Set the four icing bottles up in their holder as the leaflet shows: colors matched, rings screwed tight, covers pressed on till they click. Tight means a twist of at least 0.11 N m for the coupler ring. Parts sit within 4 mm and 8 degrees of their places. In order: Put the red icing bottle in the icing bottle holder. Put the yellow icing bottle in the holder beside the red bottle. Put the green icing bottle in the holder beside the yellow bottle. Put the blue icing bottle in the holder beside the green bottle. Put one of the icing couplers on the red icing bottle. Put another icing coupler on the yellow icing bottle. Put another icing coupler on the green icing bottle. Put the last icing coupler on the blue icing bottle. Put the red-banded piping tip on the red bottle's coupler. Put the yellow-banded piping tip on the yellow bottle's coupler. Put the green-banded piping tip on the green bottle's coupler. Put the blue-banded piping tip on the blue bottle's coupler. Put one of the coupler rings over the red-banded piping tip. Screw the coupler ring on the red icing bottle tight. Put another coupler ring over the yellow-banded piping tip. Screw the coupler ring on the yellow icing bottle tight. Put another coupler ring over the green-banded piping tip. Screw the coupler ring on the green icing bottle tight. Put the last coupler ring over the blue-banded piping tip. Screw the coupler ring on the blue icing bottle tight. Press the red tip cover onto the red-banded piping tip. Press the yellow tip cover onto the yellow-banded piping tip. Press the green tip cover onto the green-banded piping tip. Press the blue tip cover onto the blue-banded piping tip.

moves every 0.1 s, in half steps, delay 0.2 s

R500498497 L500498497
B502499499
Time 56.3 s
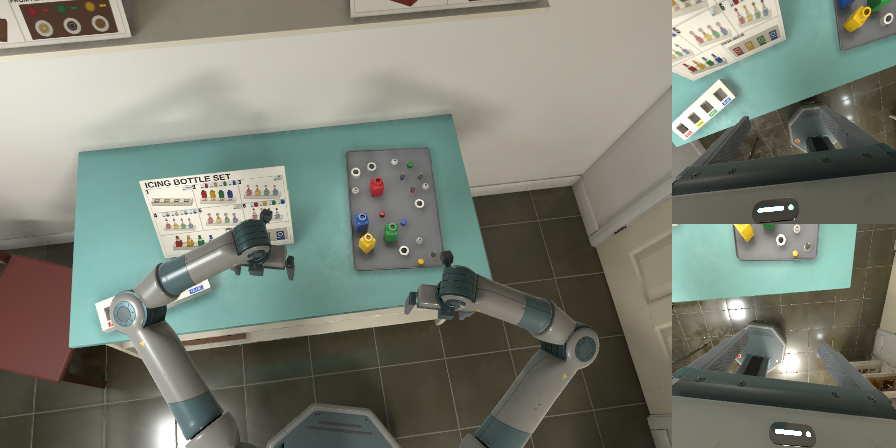C568 R575832325500600500599500489128e647803300 L466833352500600500599500489128e396803321

B509495497
B518490494
B527485490
B535480487
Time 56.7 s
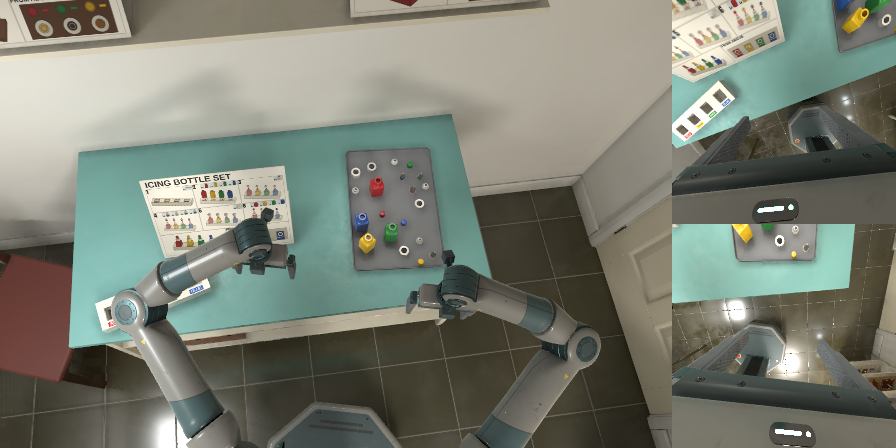C568 R577832326500600500599500489128e648803301 L468833354500600500599500489128e398803322

B542476484
B547473483
B551471481
B554470480
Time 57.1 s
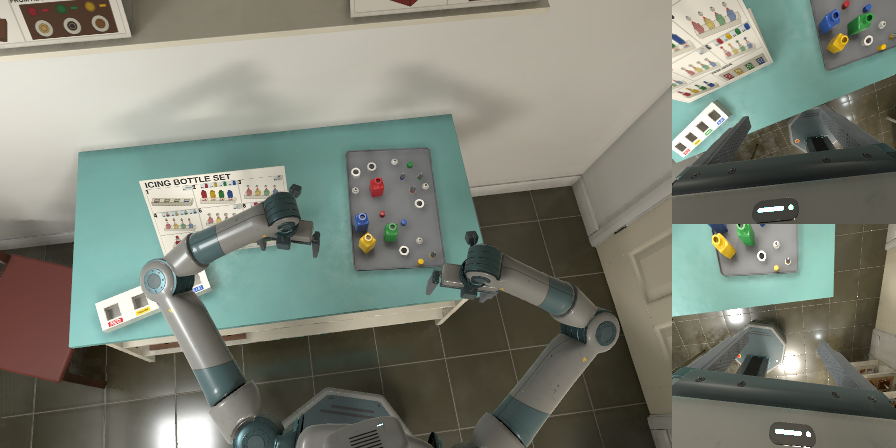C568 R593832339500600500599500485128e660803309 L485833371500600500599500485128e412803340

B554469480
B553470480
B551471481
B548473482
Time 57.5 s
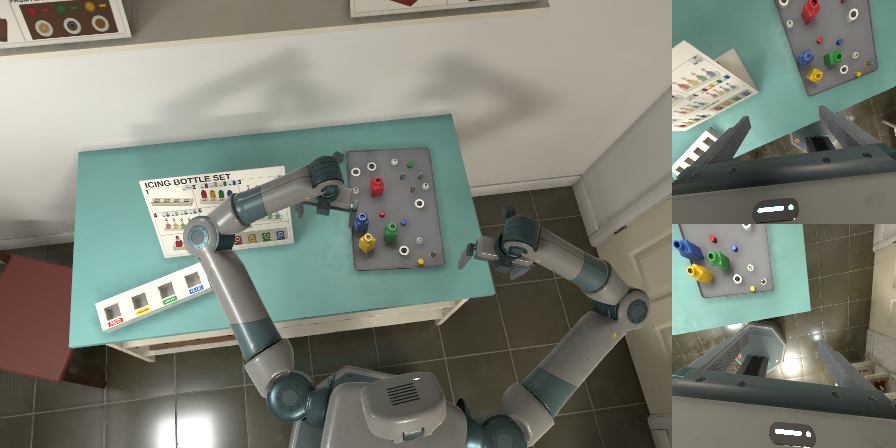C568 R615832355500600500598500479128e681803321 L510833393500600500598500479128e434803366

B543476484
B536480486
B528484489
B520489493
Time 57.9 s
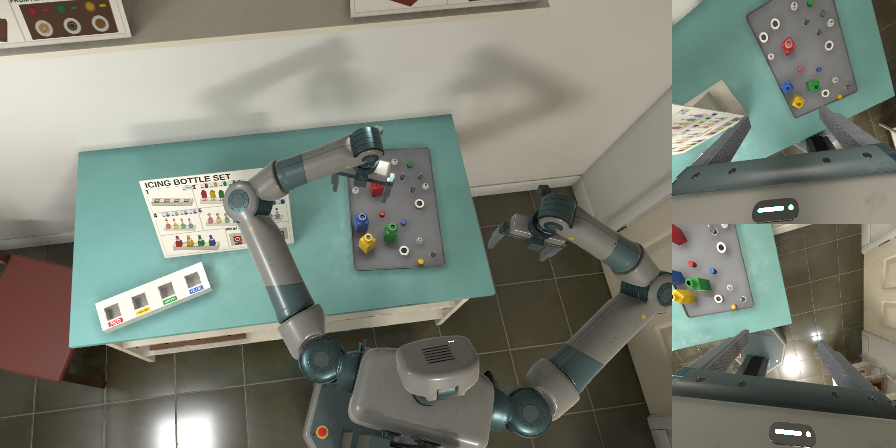C568 R636833368500600500597500474128e701803331 L533833411500600500597500474128e456803389

B511494496
hold
hold
hold
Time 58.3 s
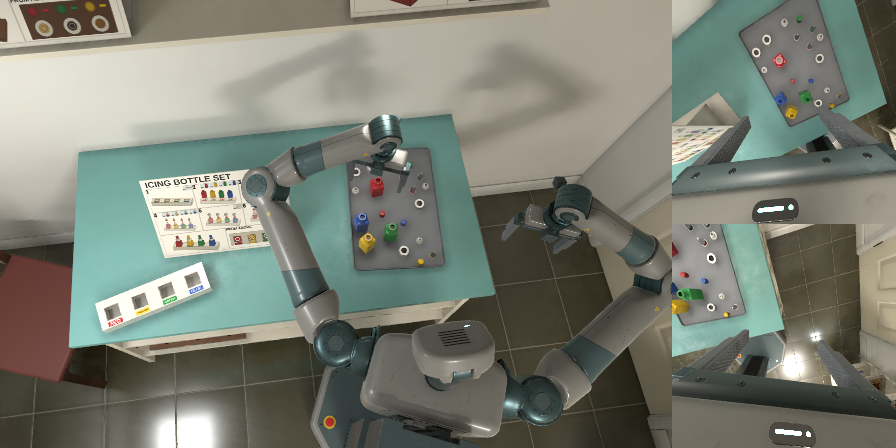C568 R644832372500600500596500472128e710803335 L541833418500600500596500472128e467803399

hold
hold
hold
hold
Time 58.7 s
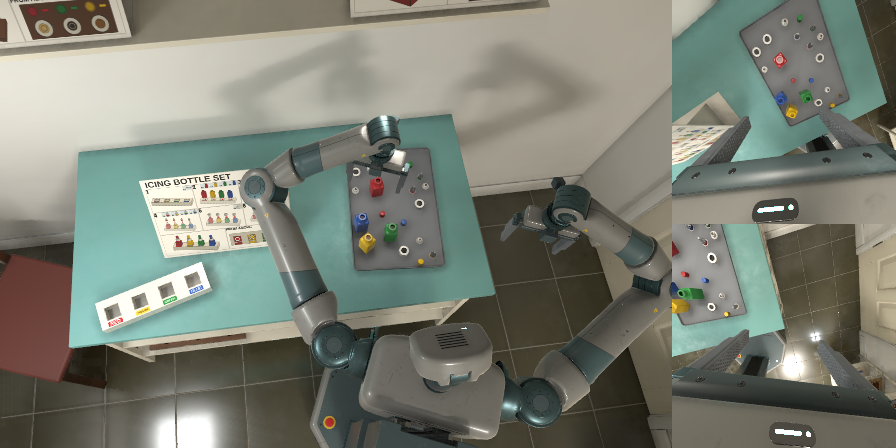C568 R643832372500600500596500472128e709803335 L540833417500600500596500472128e467803399

hold
R512498493e511492484 L502508506500498500460e499496498
R527498490e523480463 L507524520500494500460e499488498
R556498481e540470433 L513546538500486500460e500478497
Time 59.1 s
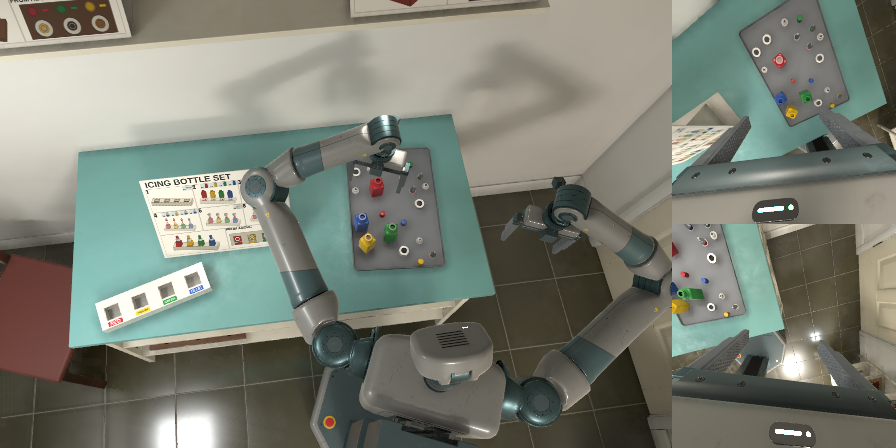C568 R644832372500600500596500472128e710802334 L541833418500600500596500472110e467803399

R579498472e552466409 L519566553500476500466e502472496
R598498465e557462388 L520582565502468499500e509474498
R604498463e555462380 L522592571502462499500e518494507
R599498466e544466388 L521600572503460500500
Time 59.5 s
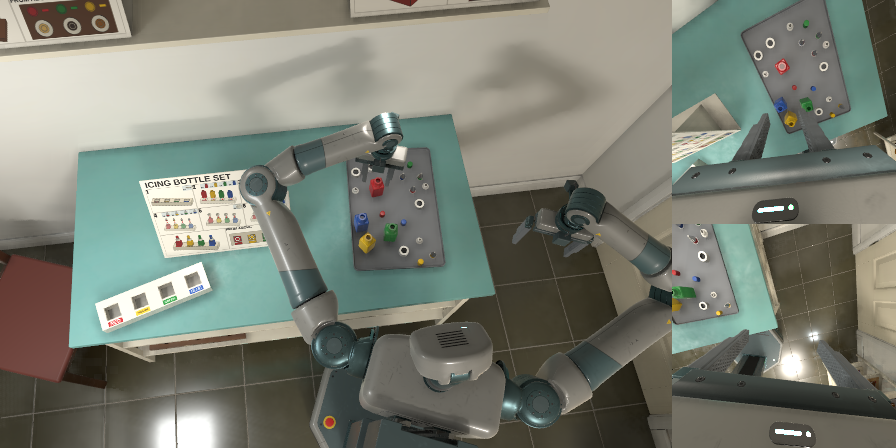C568 R653832369500600500596500472128e715798325 L543842424500600499598500481054e466800398

R586498471e533472403 L521604569503460500500
R565498477e522484432 L519610563502460499500
R543498483 L516612555502462499500
R522498489 L511606542502466499500
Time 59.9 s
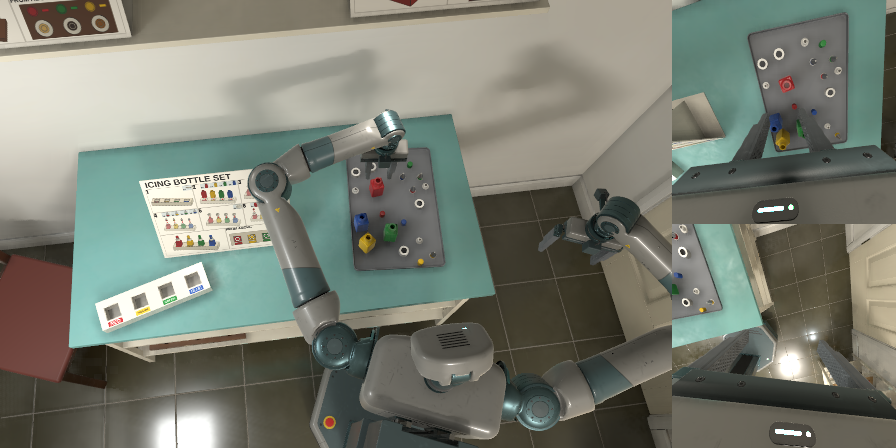C568 R670832364500600500596500472128e723792306 L547859436499600499600501504054e470801400

R508498494 L509594528503472500500
L505572516503480500500
L503550508
L501528502502496499500
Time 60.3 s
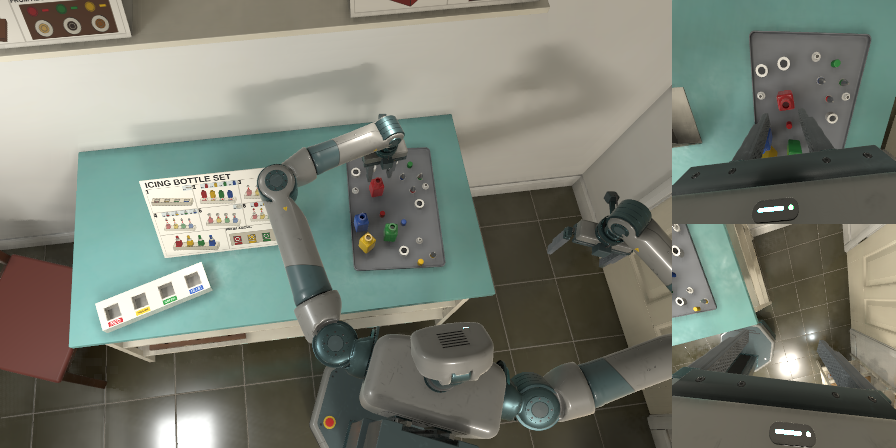C568 R674832362500600500596500472128e725792300 L549876444499600499597501523054e474810403

hold
R499498498
hold
hold
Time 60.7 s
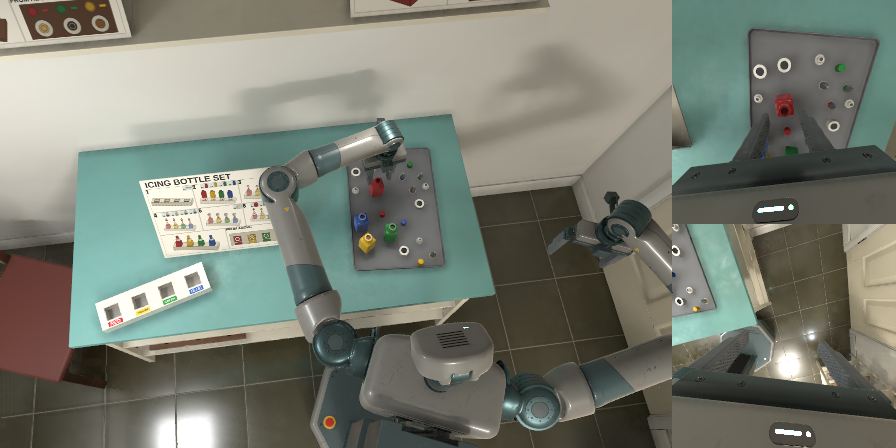C568 R674832362500600500596500472128e725792300 L549881444500600500596500526054e475813403

hold
hold
R498496497 L498496497
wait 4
L498506501
L500518503
L499532506
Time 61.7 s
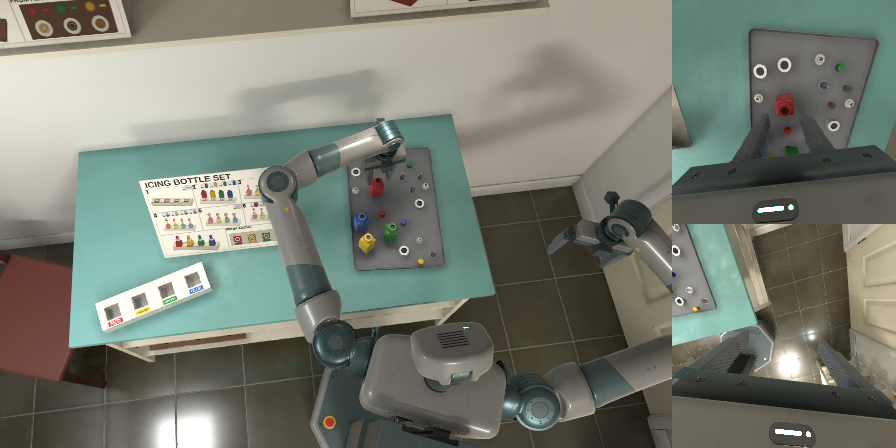C568 R674832362500600500596500472128e725791300 L549881444500600500596500526054e475813403

L501544504
L501556504
L500562500
L499554498
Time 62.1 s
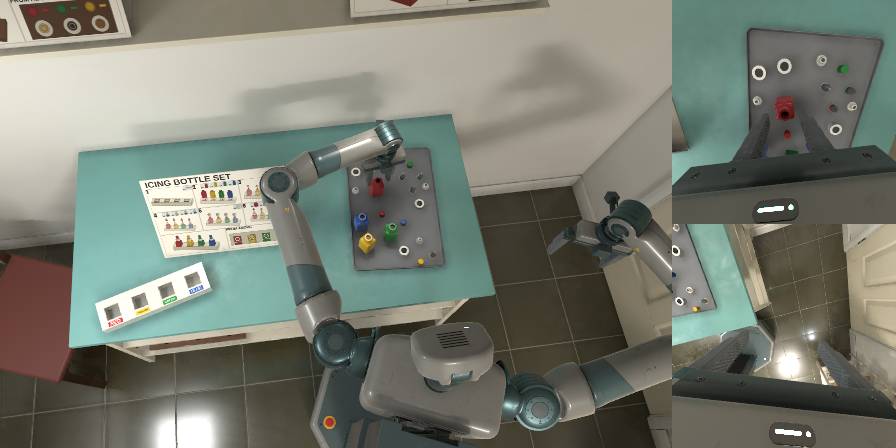C568 R674832362500600500596500472128e725791300 L549886445500600500596500526054e475816403

L499540498
R498498497 L499522498
hold
hold
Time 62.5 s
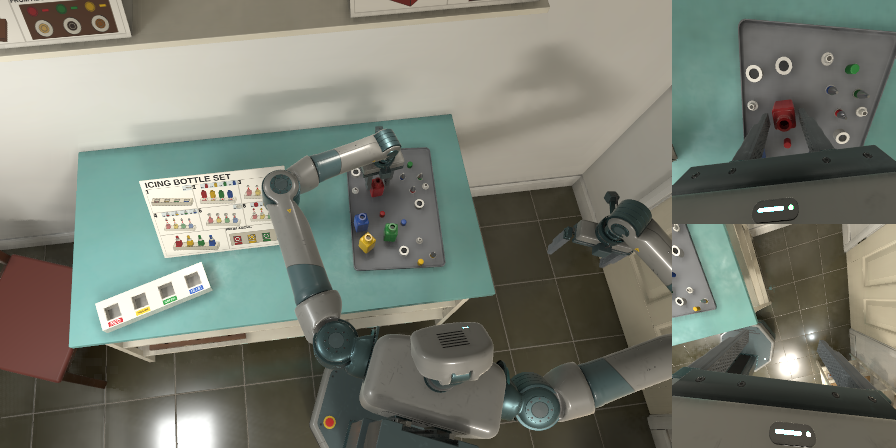C568 R674832362500600500596500472128e725791300 L549895446500600500596500526054e476821404

L499498498502500499460
L499498498500500500460
L499498498500500500460
hold
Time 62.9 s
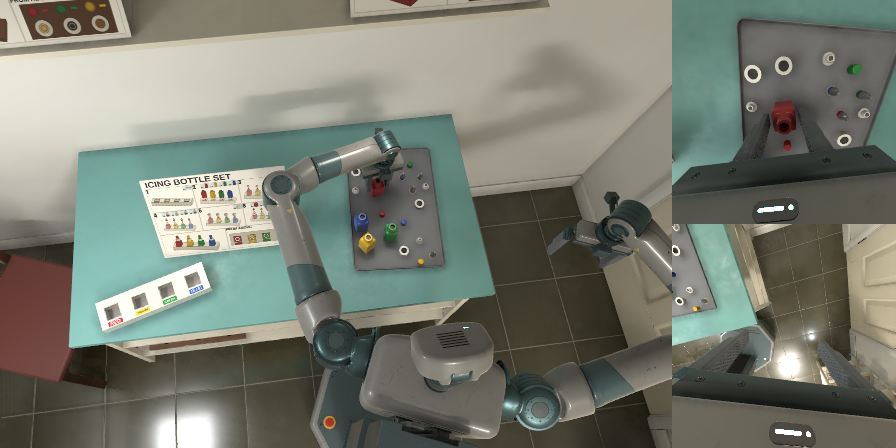C568 R674832362500600500596500472128e725791300 L550897446500600500596500526040e476821403

L499494498
L499480498
L499460498
Re498500504 L498426497e500460500
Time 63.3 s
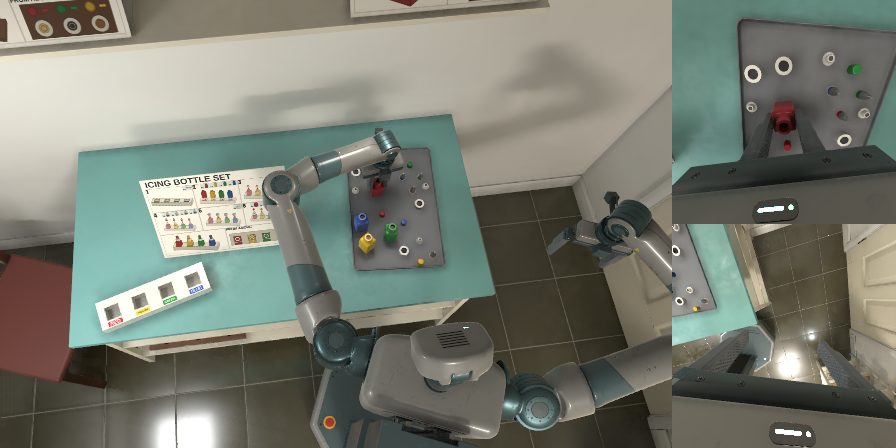C568 R674832362500600500596500472128e725791300 L549896446500600500596500526039e476821403

L495398494e495444496
L479390475500496500500
L461402454500492500500
L433428430500486500500
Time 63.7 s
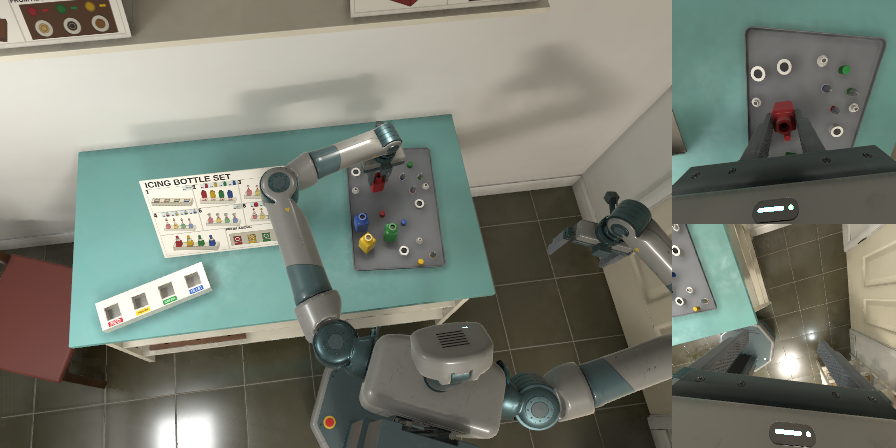C568 R674832362500600500596500472128e725791300 L549882445500600500596500527039e474813403

L416450413499480498500
L403472403497474500500
L398484399497470500500
L395496399497468500500
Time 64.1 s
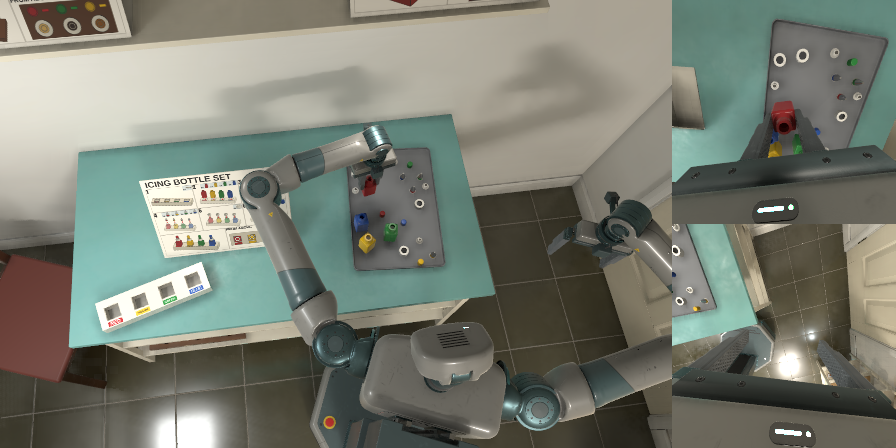C568 R674832362500600500596500472128e725791300 L538872434500600501594499535039e463809398

L393500400498468501500e396508423
L392502401498468501500e397508415
L391502404498468501500e398508406
L388502406497466500500e401512397
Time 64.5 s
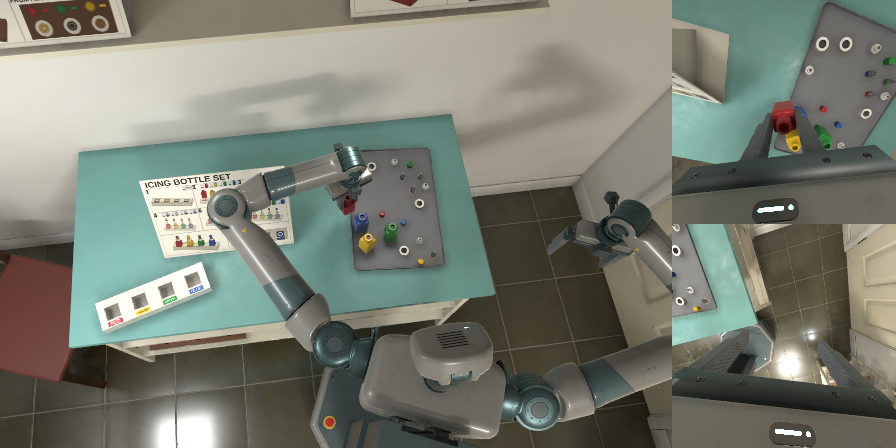C568 R674832362500600500596500472128e725791300 L518872415500600501585499553039e440810382

L387502407497466500500
L383502410497468500500
L383502412498468501500
L383504415498468501500
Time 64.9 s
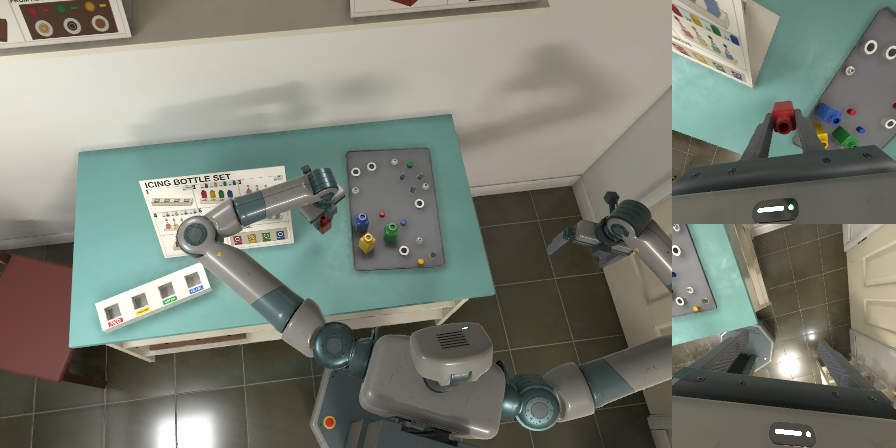C568 R674832362500600500596500472128e725791300 L502872402501600501575499567039e427812368

L381504416498468501500
L379502420498468501500
L377502422498468501500
L377502424498468501500e463534346
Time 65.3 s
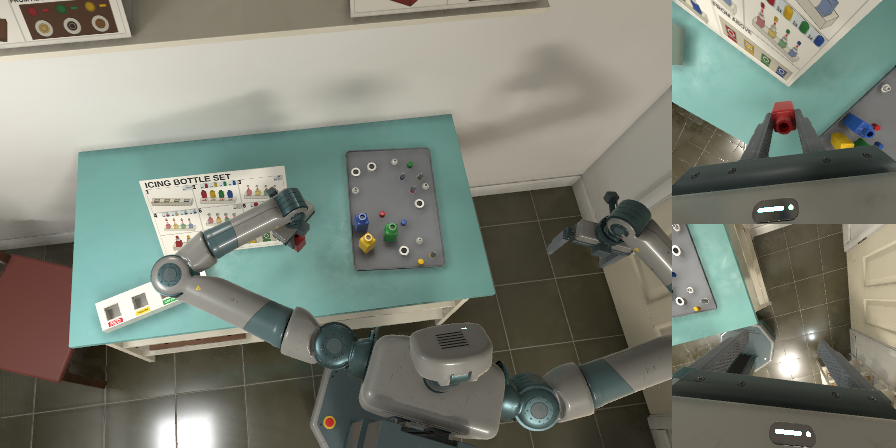C568 R674832362500600500596500472128e725791300 L479873386501600501559499581039e410818338

L376502427498468501500e472536344
L374502431498468501500
L374502434500468500500e493514349
L372504435500468503500e500484356
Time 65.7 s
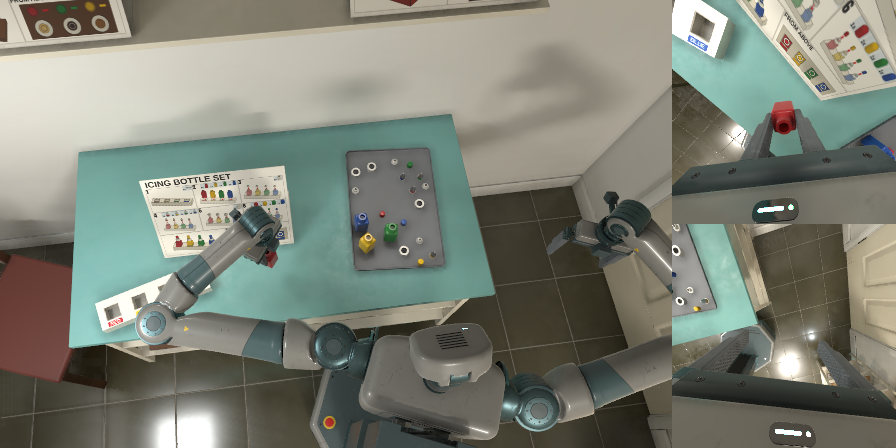C568 R674832362500600500596500472128e725791300 L461874376501600500545500589039e405822317

L369502438500468503500e506470361
L369500440500468503500e513458376
L367500444501468502500e520464389
L366500447501468502500e520476406
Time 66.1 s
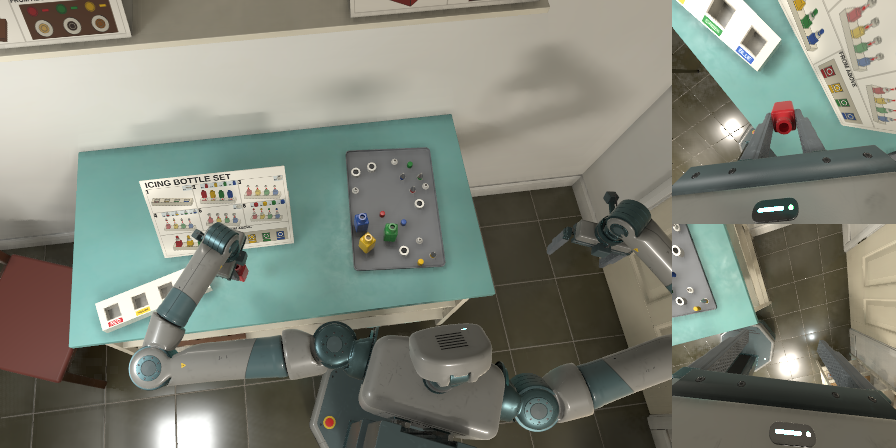C568 R674832362500600500596500472128e725791300 L439875365501600500527500596039e404822291

L366500450500468503500e518490427
L365500453500468503500e516500441
L364502454500468503500e514498455
L362502458500468503500e511500464
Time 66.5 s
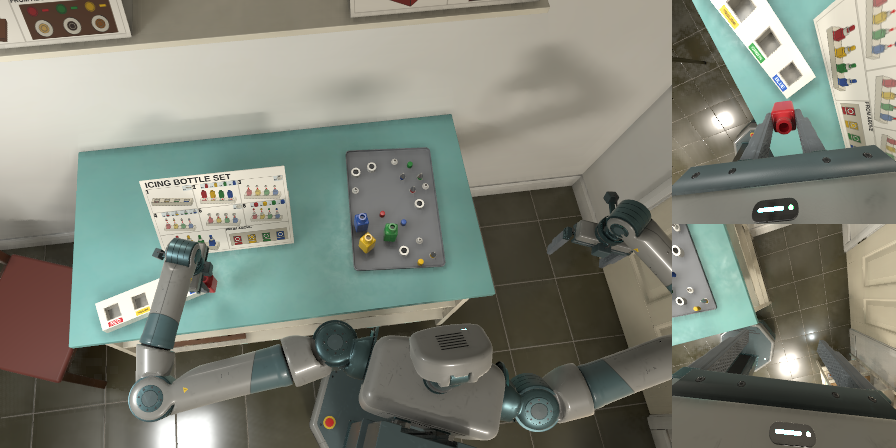C568 R674832362500600500596500472128e725791300 L416875357501600500509500600039e408818274

L363502460500468503500e505498484
L361502464500468503500e502498493
L361502466501468502500e498498507
L360502469501468502500e495498516
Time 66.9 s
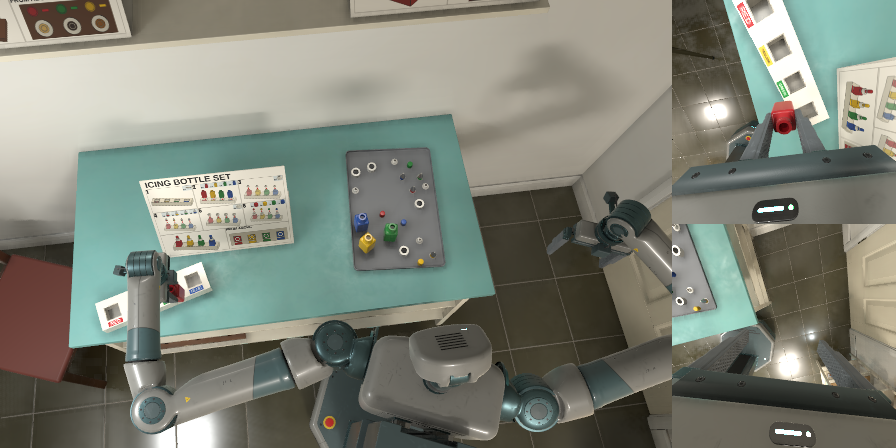C568 R674832362500600500596500472128e725792300 L393876350501600500490500599039e409818267

L363502472500468503500e489496533
L362502475500470503500e485498546
L363506480500476503500
L373514482500482503500
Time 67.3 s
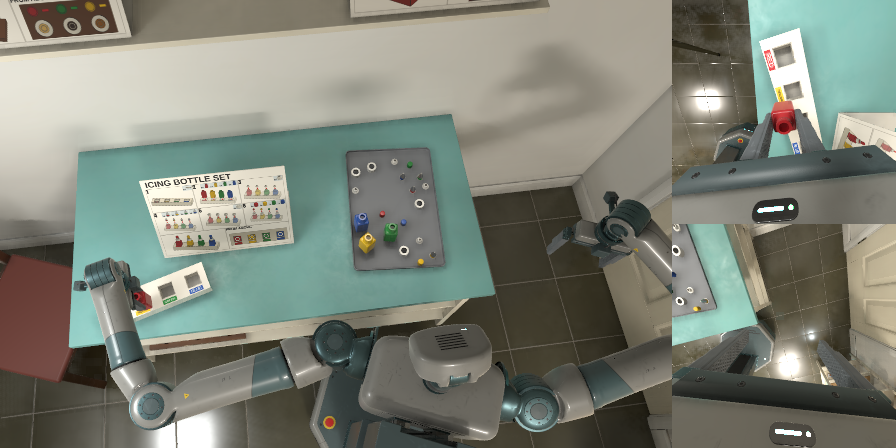C568 R674832362500600500596500472128e725792300 L369877344501600500471500596039e409817269

L389524485500488503500
L421528491
L452528496
L480520500
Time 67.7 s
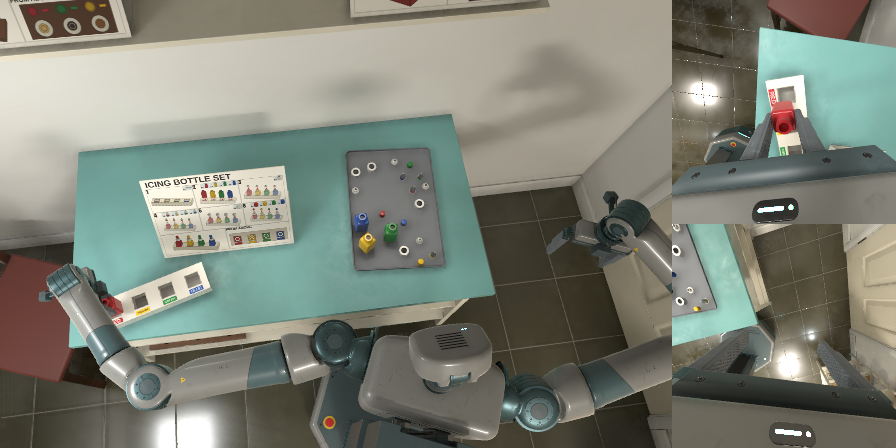C568 R673832362500600500596500472128e725791300 L347880341502600500461501592039e406817279

hold
hold
hold
hold
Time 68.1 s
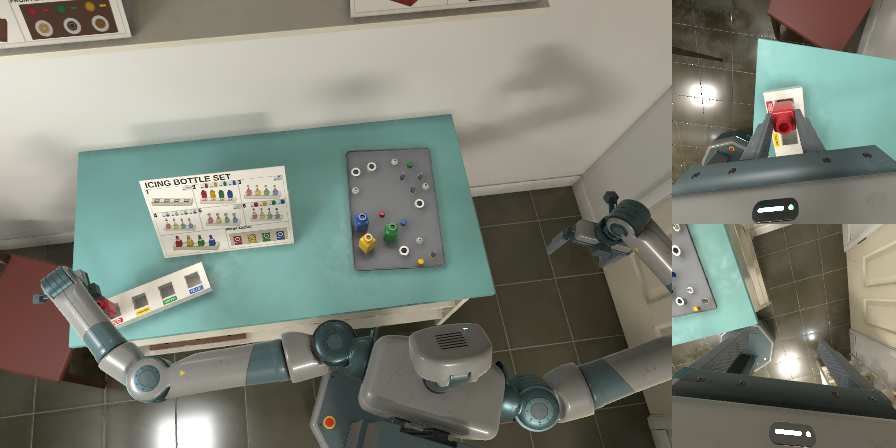C568 R674832362500600500596500472128e725791300 L343883341500600500461500592039e405818283

hold
hold
L504496499
hold
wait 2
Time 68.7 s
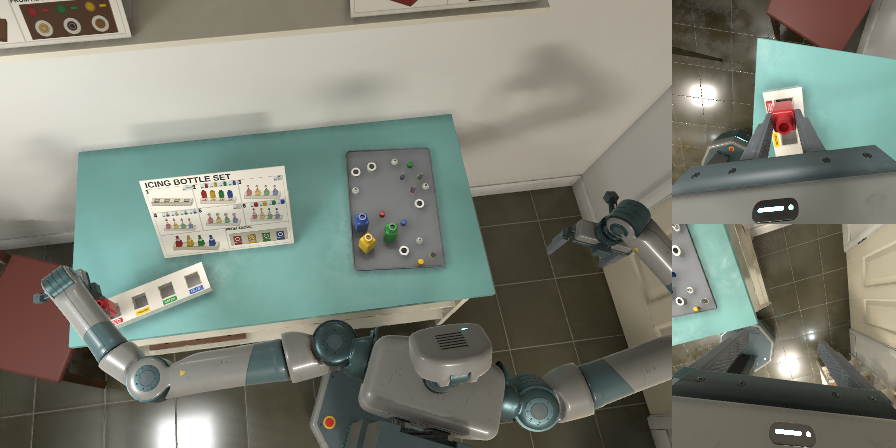C568 R674832362500600500596500472128e725791300 L343883342500600500461500592039e405818284

L502506499e500510500
L502516499e501516502
L502522499
L502524499
L502526499
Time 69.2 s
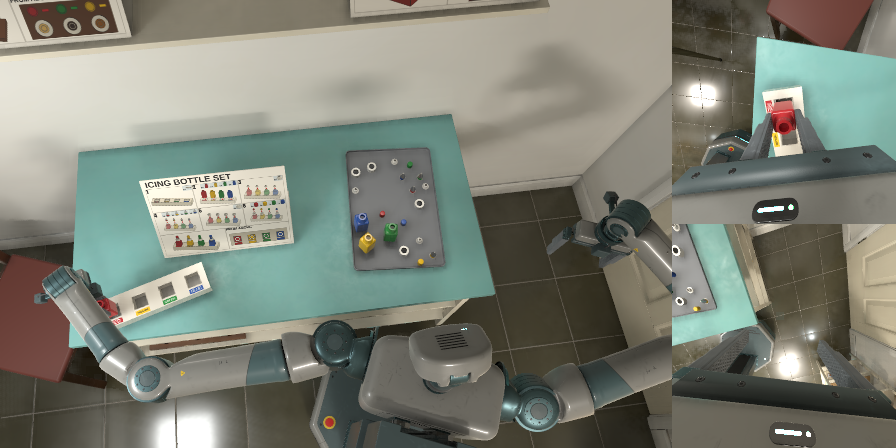C568 R674832362500600500596500472128e725791300 L344885342500600500461500592039e405819283

L502530499
L502530499
L500530497
L500524497
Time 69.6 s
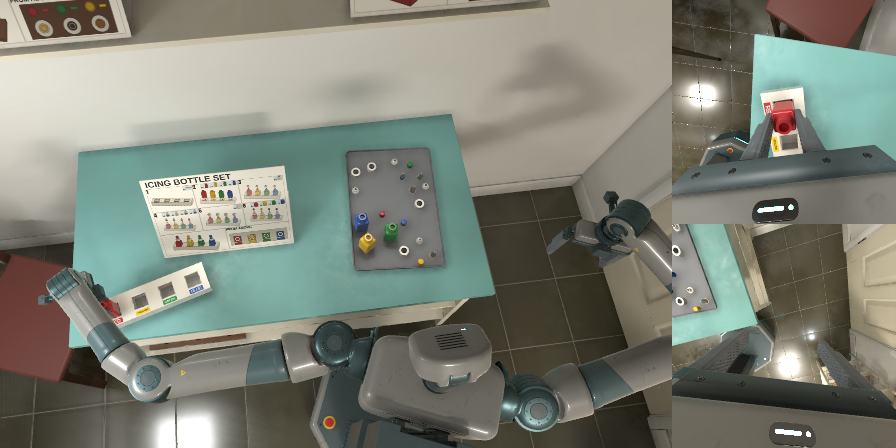C568 R674832362500600500596500472128e725791300 L344890342500600500461500592039e405821284

L500520497
L502510499
hold
hold
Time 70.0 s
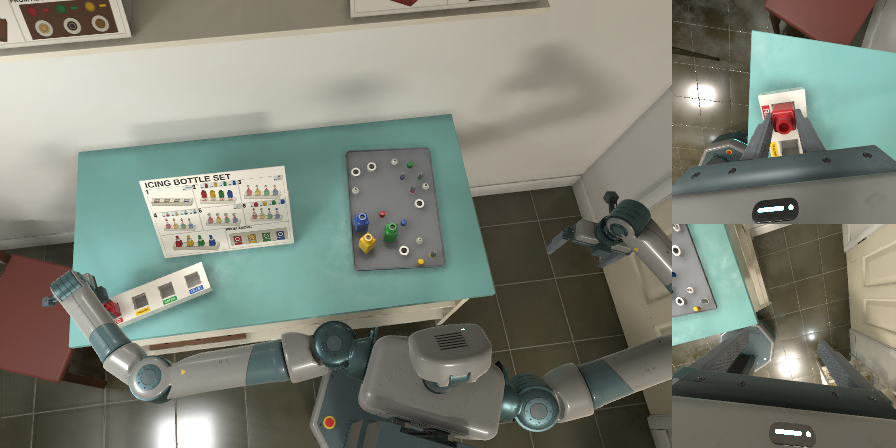C568 R674832362500600500596500472128e725791300 L344895342500600500461500592039e405823284

hold
L502500499500500500513
hold
hold
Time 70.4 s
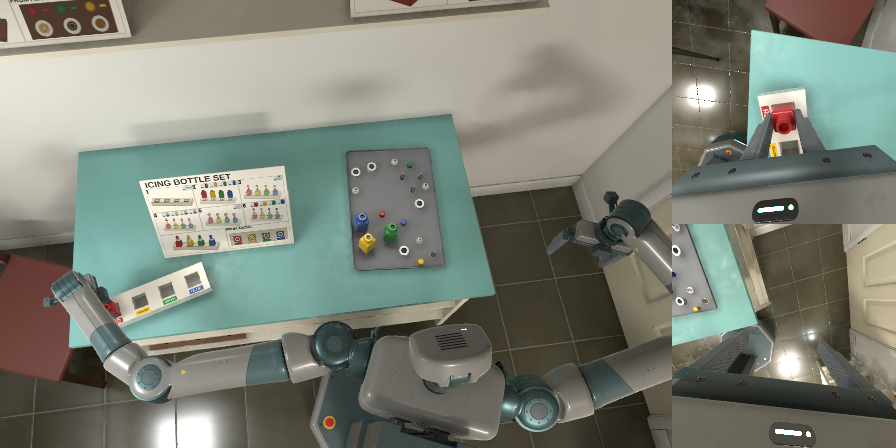C568 R674832362500600500596500472128e725791300 L344895342500600500461500592039e405823284

hold
L502488496
L502472496
L500446497e502484496
L502420499e498476501
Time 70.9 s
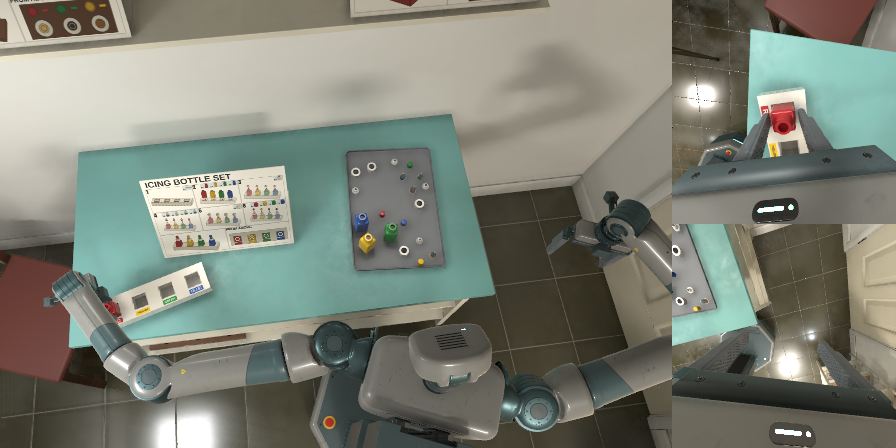C568 R674832362500600500596500472128e725791300 L344895342500600500461500592052e405823284

L516408505500502500500e501472494
L541416515500504500500
L577438530500510500500
L612462544500518500500
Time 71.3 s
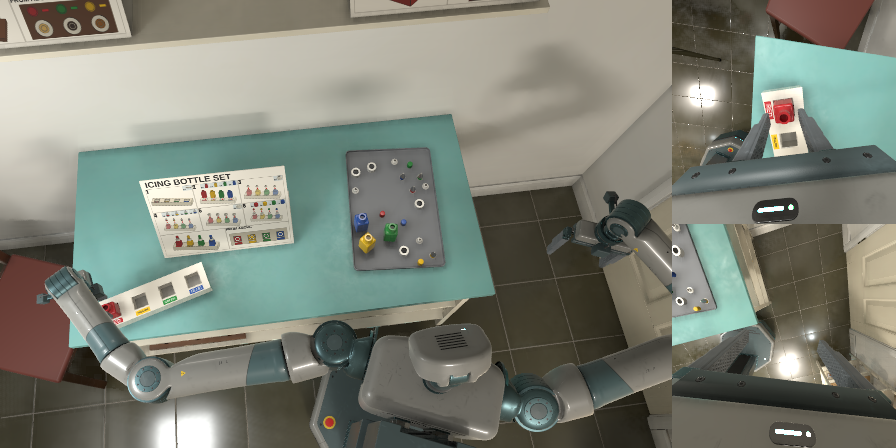C568 R674832362500600500596500472128e725791300 L344884342500600500461500592052e405819283

L639478556500524500500e507498470
L654490560500530497500e505508479
L658498559500532497500e503510488
L660500558500532497500e500504500
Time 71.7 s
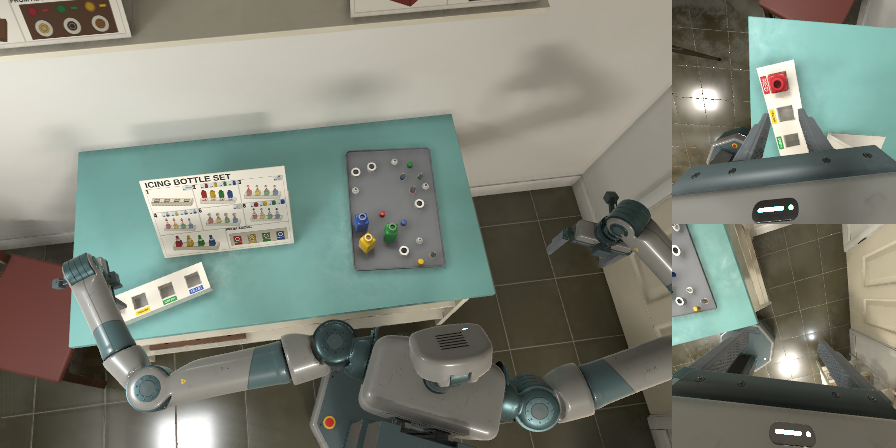C568 R674832362500600500596500472128e725791300 L360876349499600500469500595052e407816278

L662504557500532497500e497504512
L663502556500534497500e493508525
L665502555500534497500e492506536
L665502552500534497500e490504550
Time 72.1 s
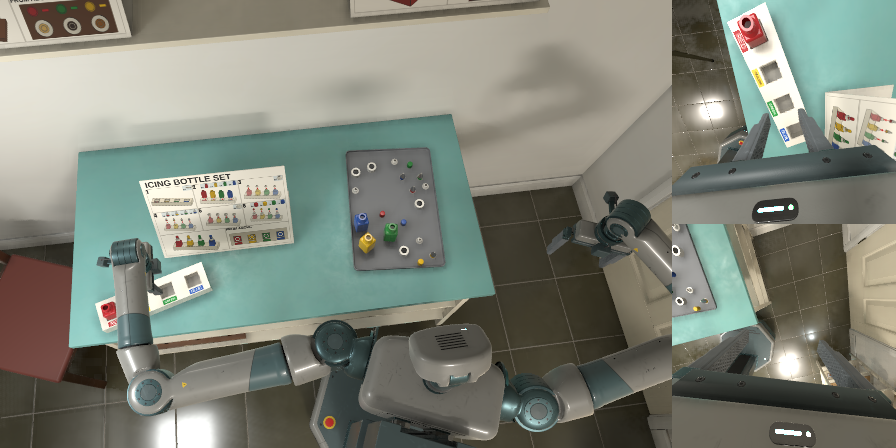C568 R674832362500600500596500472128e725792300 L386876359499600500487500599052e407817277

L664502550500532497500e489504566
L666500549499532496500e488502578
L665502547499534496500e489502593
L666502546500534497500e493502608
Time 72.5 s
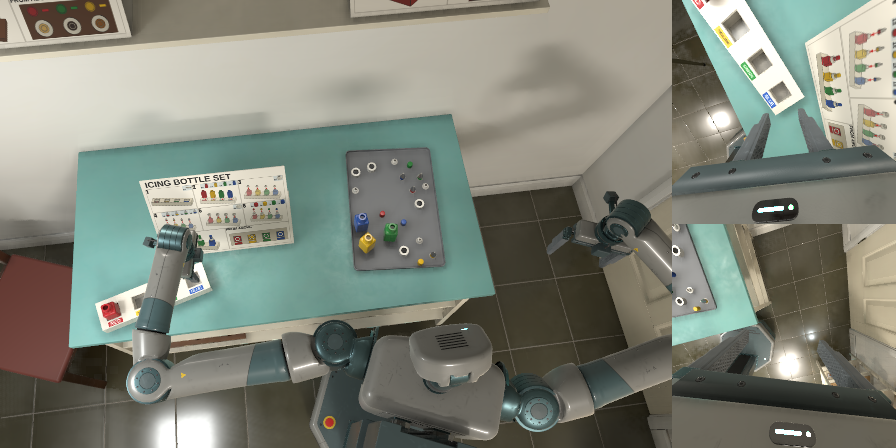C568 R674832362500600500596500472128e725791300 L414877368498600500507500600052e405818284

L665502545500534497500
L667502543500532497500
L667502541500532497500
L669502539500534497500
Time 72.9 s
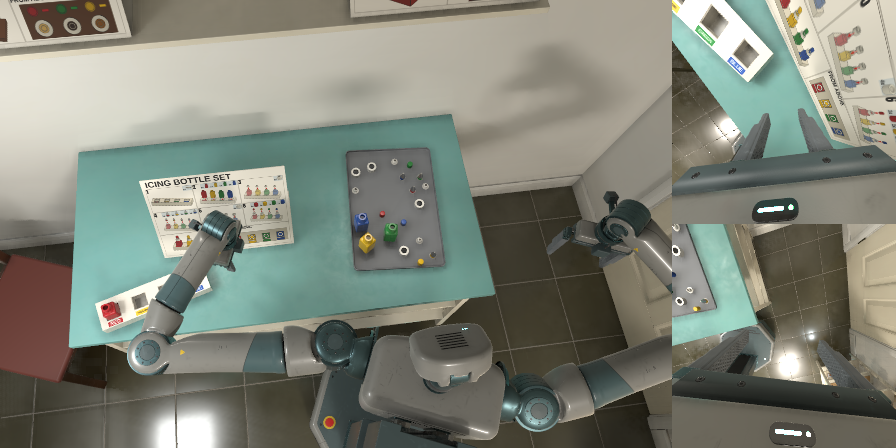C568 R674832362500600500596500472128e725791300 L441877377499600500526500597052e404818301

L669502537500534497500
L668500535500534497500
L668500532500532497500
Re500500500 L667502531499532498500e583504683
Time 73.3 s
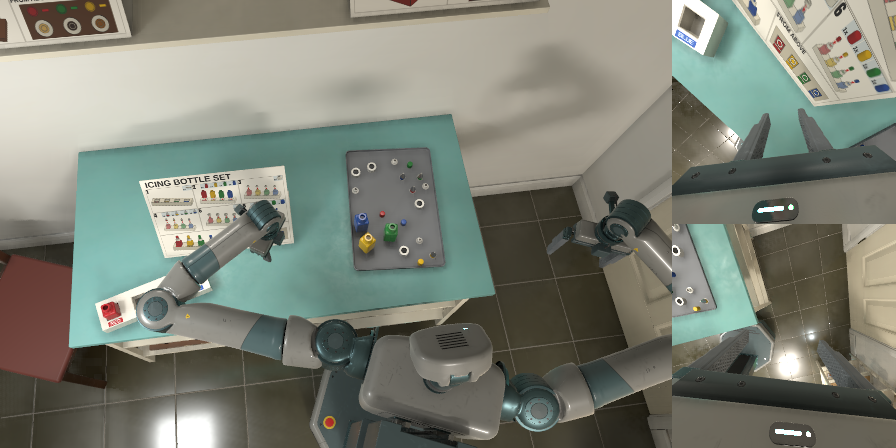C568 R674832362500600500596500472128e725791300 L469878384499600500544500590052e407817327

L669502529499532498500
L667500528502534499500
L666500526502532499500
L664502523500530497500e635504646
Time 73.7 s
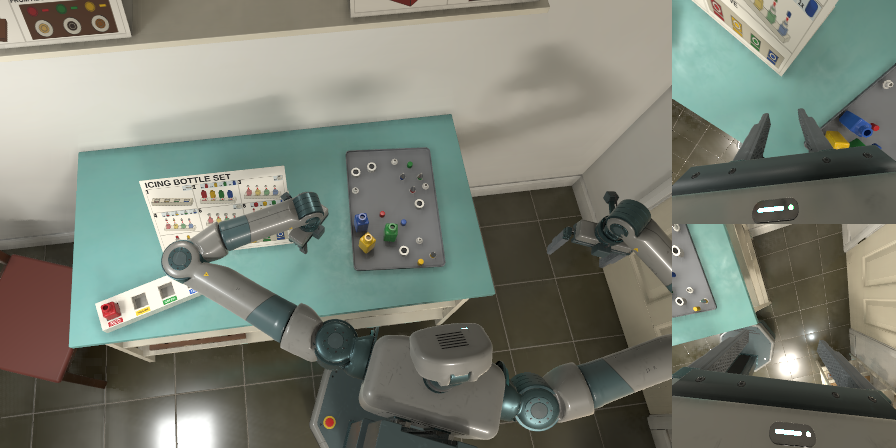C568 R674832362500600500596500472128e725791300 L498878390499600500560501580052e420818358

L651504520500524497500e634502624
L634508516500516497500e621502600
L603512511502510499500
L569518506
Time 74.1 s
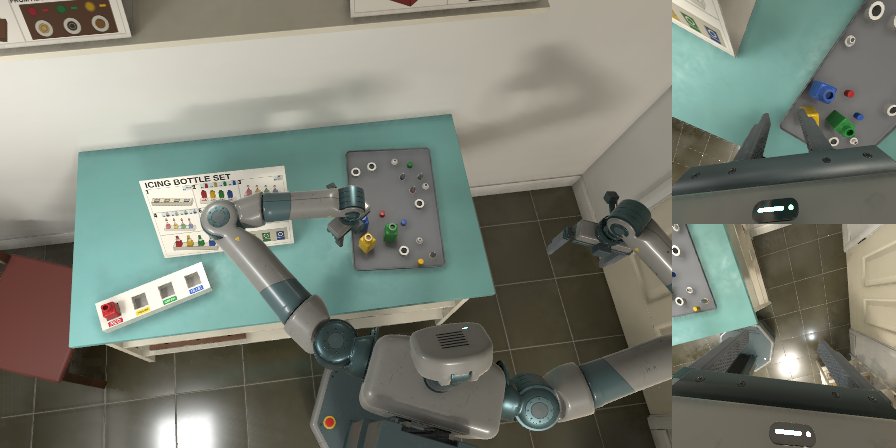C568 R674832362500600500596500472128e725791300 L525879394499600500573501568052e442819384

L537518503
hold
hold
hold
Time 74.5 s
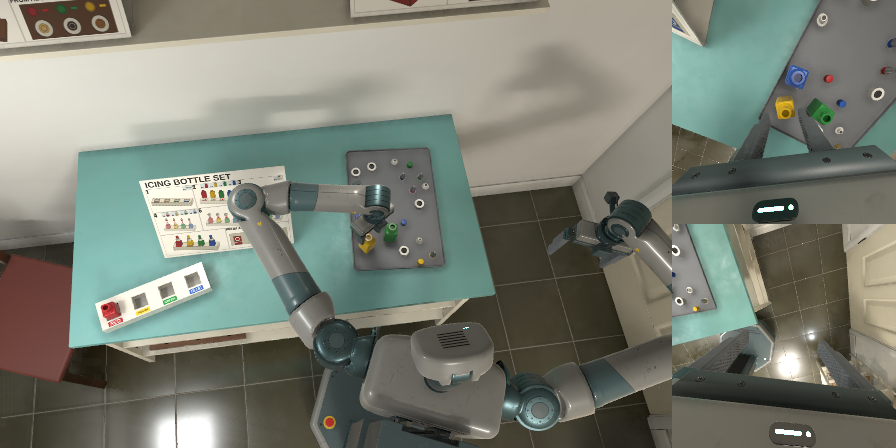C568 R674832362500600500596500472128e725791300 L540882396499600500576500565052e455820394

hold
hold
hold
hold
L496500498
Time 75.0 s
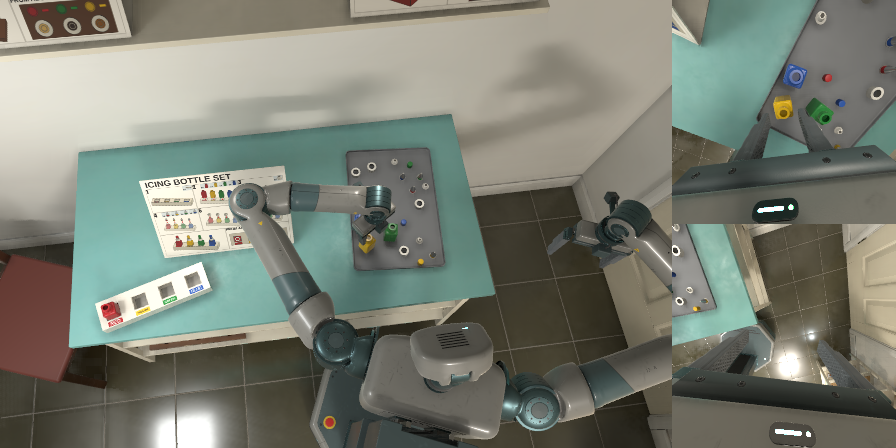C568 R674832362500600500596500472128e725791300 L540882396500600500576500565052e456820394

hold
hold
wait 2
L499518498
L499540498
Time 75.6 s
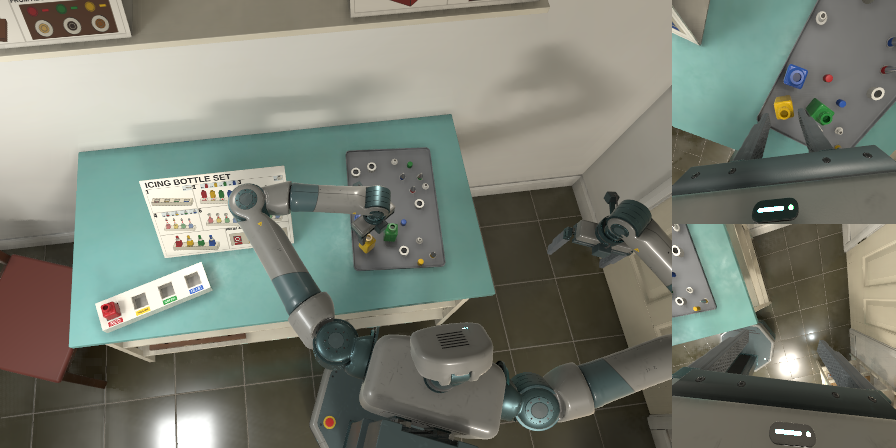C568 R674832362500600500596500472128e725791300 L540883396500600500576500565052e455820394

L499562498
L500568500
L500556500
L499540498
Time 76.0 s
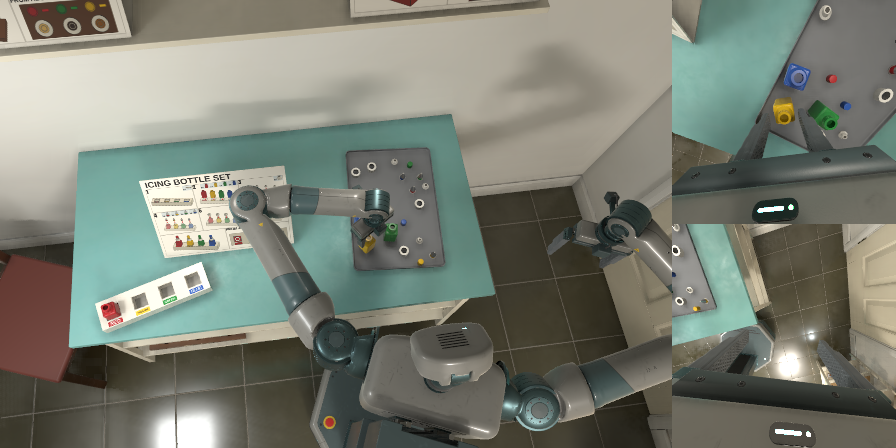C568 R674832362500600500596500472128e725791300 L540890396500600500576500565052e455824394

L499520498
hold
hold
L499500498500500500460
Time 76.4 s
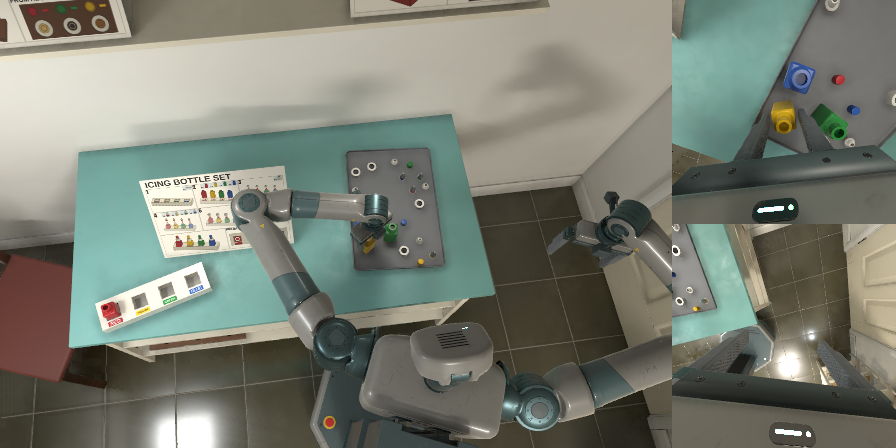C568 R674832362500600500596500472128e725791300 L540897396500600500576500565052e455828393

L499500498500500500460
L499500498500500500490
L499500498500500500490
L499496498500500500490
L499482498
L494466499
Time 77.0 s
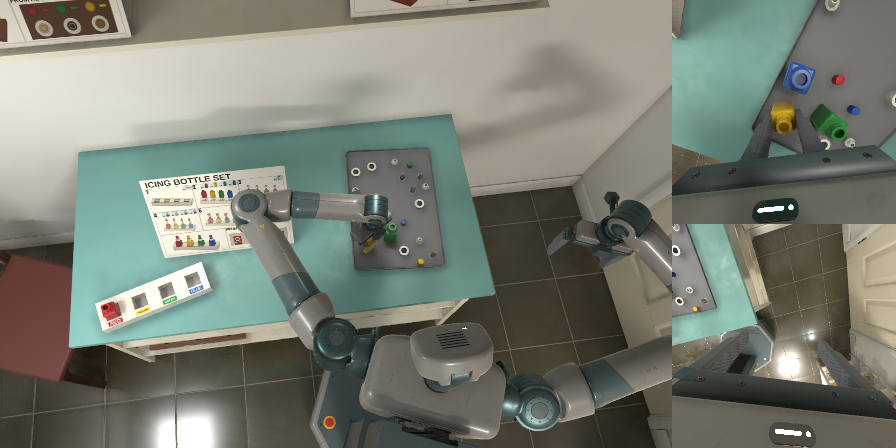C568 R674832362500600500596500472128e725791300 L540897396500600500576500565039e455829393

L475448496500496500500
L447440492499492498500e449462468
L410448487500486500500
L382460485500480500500
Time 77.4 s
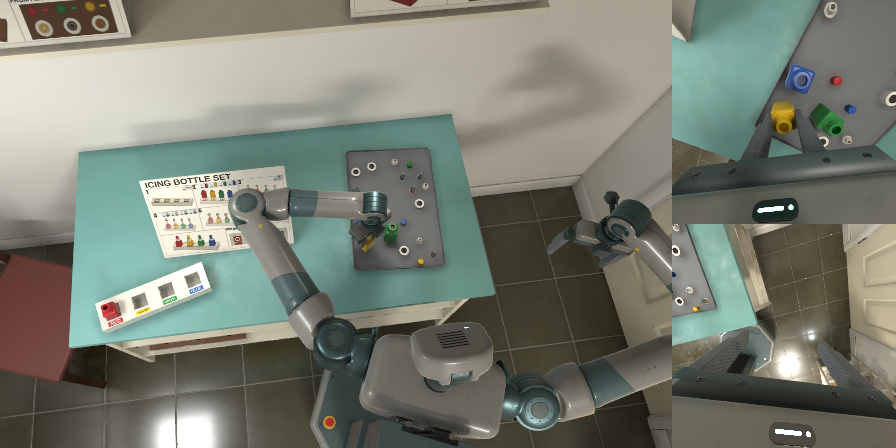C568 R674832362500600500596500472128e725791300 L538891396500600500576500566039e454826393

L367478482500474500500
L361486481500472500500
L362492478498470501500
L363492477498470501500
